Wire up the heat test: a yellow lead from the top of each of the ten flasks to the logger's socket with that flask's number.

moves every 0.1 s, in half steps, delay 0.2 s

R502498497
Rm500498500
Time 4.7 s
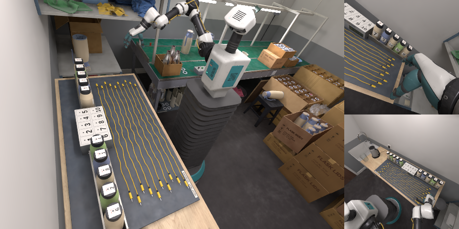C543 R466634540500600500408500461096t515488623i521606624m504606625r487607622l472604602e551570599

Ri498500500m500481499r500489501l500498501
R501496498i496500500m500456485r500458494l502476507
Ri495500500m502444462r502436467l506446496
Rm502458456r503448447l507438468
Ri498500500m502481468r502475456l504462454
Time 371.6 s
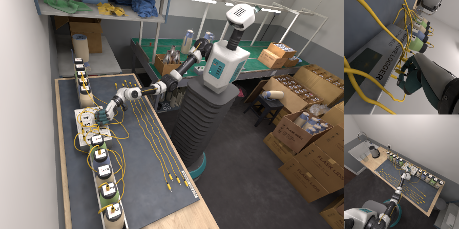C543 R433687412410527465537503407000t518539606i518558607m507545563r490543556l478542551e531666497

R506510502498498495500
R505514504495500496500
R505516504494500498500
R506516502497500503500
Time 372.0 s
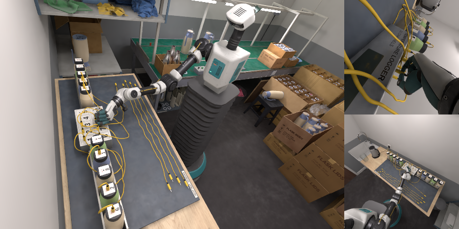C543 R432688413411527464538501407000t518539605i518558607m507545562r489543556l478542551e531666498

R508514501503500510500
R509512499509500510500
R508512496516500502500
R503510497514500492500
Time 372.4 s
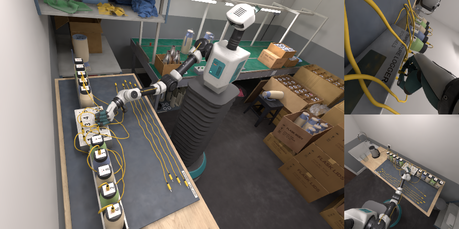C543 R433689413410523464537501407000t518539605i518558608m507545562r489543556l478542551e531667498

R503512499504500484500
R502512501498500489500
R504512501496500499500
R506512502498500506500
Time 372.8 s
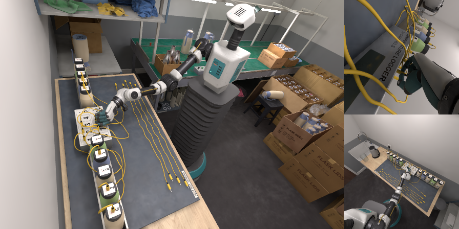C543 R433689412411529465537504407000t518539605i518558607m507545562r489543556l478542551e531665497

hold
hold
hold
R504506500
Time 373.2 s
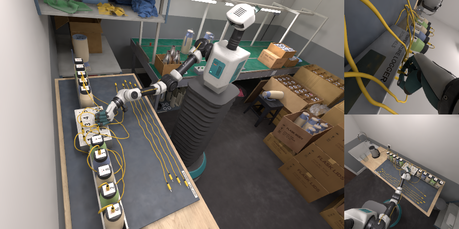C543 R433689412410526465537503407000t518539605i518558607m507545562r489543556l478542551e531666497

R504500500
R504500500499498497500
R504504501494498493500
R503508503491500495500
R505510504491500501500
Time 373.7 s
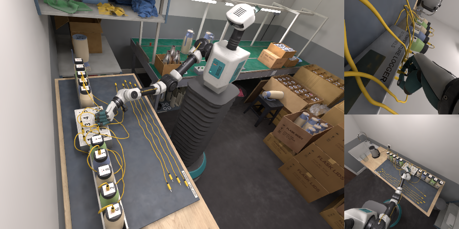C543 R433689412411527464538502407000t518539605i518558607m507545562r489543556l478542551e531666498

R508512503498500512500
R511512500508500518500
R510512495518500509500
R507512494523500496500
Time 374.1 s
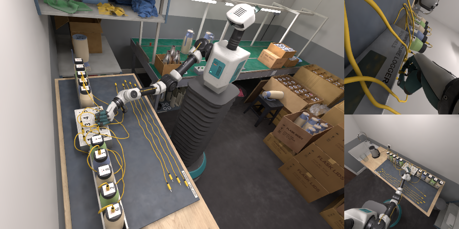C543 R433689413410522463537500407000t517539605i518558608m507545562r489543556l478542551e531667499

R503512497513500481500
R500514500500500477500
R502514501493500489500
R506516502493500506500
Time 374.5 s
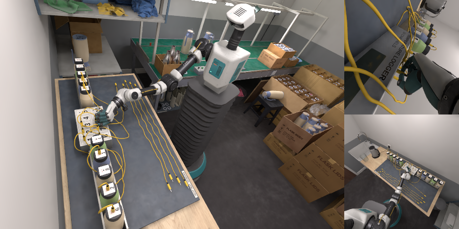C543 R433689412410527466537508408000t518539605i518558608m507545562r489543556l478542551e531665496

R508514503497500509500
hold
hold
R504508500
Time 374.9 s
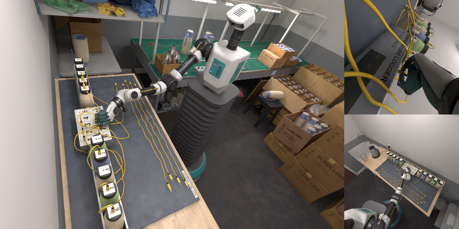C543 R433689413410526465537503407000t517539605i518558608m507545562r489543556l478542551e531666497

R504504500
R504506500498500495500
R502508501493500491500
R503512503489500494500
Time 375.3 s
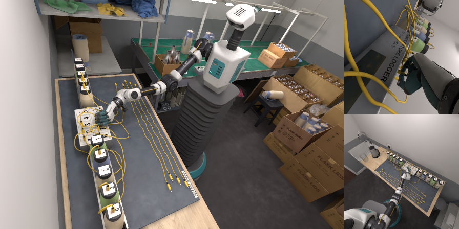C543 R433689412410526465537503407000t517539605i518558608m507545562r489543556l478542551e531666497

R504516506489500500500
R508516503498500512500
R511518500511500521500
R510518495523498513500
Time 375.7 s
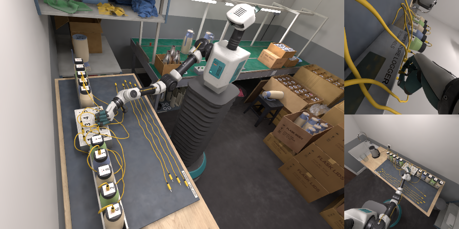C543 R433689413410524463537496407000t517539605i518559608m507545562r489543556l478542551e530667499

R507516492527500495500
R502516494516500478500
R501518498500500472500
R501520503492500486500
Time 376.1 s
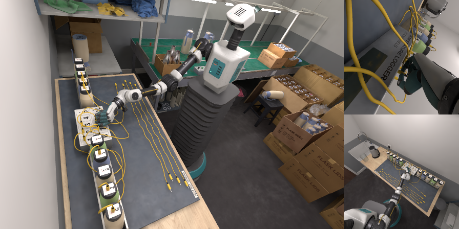C543 R433689412409523466537509408000t518539605i518558608m507545562r489543556l478542551e532666497

R505520504493500506500
R508520503497500509500
Rt505522485i505478484r500501499
hold
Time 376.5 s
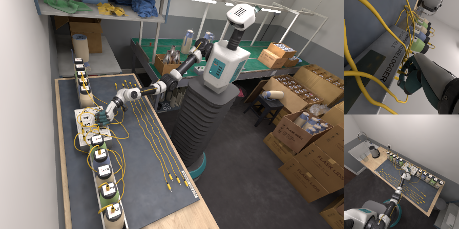C543 R433689412411528465538503407000t517539605i518558608m507545562r489543556l478542551e530665497

hold
R504510500
R504502500
R504494500
R504490500
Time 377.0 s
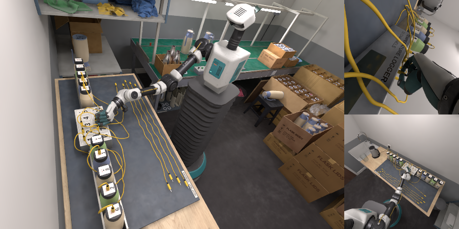C543 R433689413410526465537503407000t517539605i518558608m507545562r490543556l478542551e531666497

R504490500
R504490500499500502500t504519488i504481487
Rt503514491i503485490m500501499r500501498l500501499
Rt503512493i503487492r500501499
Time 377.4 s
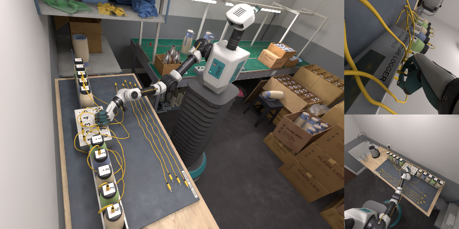C543 R433689412410527465538504407000t518539606i518558608m507545562r490543556l478542551e531667497

Rt503515491i503485490
Rt501508496i502492496r500499500l500499500
R504494500t499500500i501500500m500499501l500499501
Rt499498500i500502500
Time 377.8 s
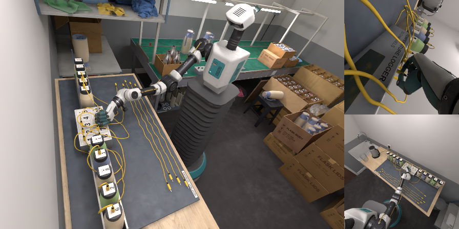C543 R433688412410526465538504407000t519538606i518558608m507546561r490544555l478543550e531667498

Rt499496500i499504500
Rt500493500i499506500m500499503r500499502l501500501
Rt499493500i499505500m500499506r500498506l501497503
R502500501i499502500r500499505l501498506
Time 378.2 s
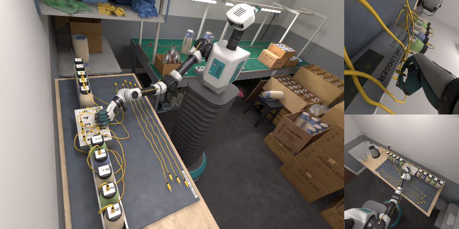C543 R433688412410526465538504407003t519535606i518561608m507545562r490543555l477542551e532667497

Rt499498500m500500506r500500505l501499504
Rt499500500m500500506r500499504l501500502
Rr500499505l500500502
R504498501m500500503r500499503
